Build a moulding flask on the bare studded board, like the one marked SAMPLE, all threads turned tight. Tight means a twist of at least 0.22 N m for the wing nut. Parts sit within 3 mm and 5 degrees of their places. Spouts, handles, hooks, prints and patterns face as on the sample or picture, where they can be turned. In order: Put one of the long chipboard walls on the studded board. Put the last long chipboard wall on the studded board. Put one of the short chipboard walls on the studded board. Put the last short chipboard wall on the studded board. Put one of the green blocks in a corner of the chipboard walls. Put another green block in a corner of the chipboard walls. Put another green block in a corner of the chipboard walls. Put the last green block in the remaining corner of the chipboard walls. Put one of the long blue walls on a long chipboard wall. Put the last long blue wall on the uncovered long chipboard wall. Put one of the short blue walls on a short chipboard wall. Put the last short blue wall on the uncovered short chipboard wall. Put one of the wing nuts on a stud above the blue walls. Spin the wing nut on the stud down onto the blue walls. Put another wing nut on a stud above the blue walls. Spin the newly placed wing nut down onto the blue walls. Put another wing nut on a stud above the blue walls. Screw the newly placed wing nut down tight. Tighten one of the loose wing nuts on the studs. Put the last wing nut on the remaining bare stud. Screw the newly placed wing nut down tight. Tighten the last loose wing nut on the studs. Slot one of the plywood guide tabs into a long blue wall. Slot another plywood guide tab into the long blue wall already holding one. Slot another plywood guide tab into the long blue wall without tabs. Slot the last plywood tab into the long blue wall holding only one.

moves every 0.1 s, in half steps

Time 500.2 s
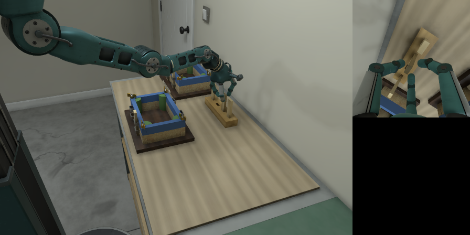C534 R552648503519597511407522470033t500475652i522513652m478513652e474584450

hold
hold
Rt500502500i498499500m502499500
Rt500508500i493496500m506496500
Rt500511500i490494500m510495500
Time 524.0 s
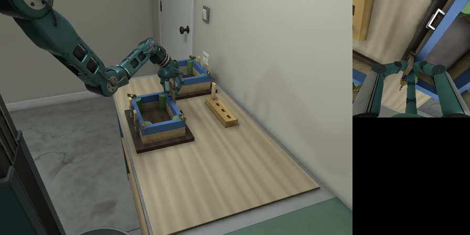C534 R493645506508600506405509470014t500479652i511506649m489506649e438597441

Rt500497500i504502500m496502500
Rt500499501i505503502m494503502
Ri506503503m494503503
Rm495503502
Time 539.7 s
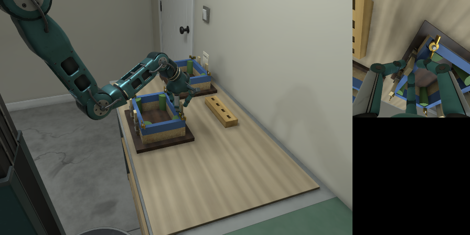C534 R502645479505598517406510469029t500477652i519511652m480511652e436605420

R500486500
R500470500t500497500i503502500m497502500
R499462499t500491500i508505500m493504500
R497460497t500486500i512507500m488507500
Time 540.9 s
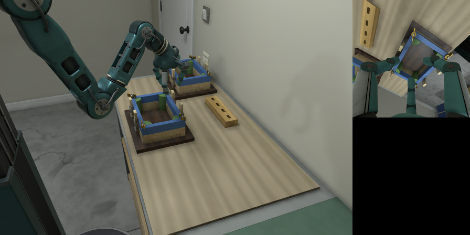C534 R492616470505598517406511469060t500462652i533519652m467519652e436605421

hold
R499498499
hold
R500500500
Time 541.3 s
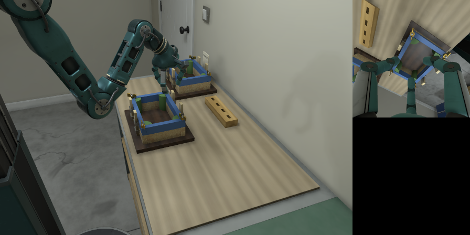C534 R491615469505598517406510469060t500462652i533519652m467519652e436605421

hold
hold
hold
hold
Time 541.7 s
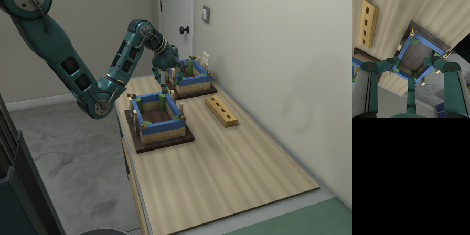C534 R491615469505598517406510469060t500462652i533519652m467519652e436605421

done
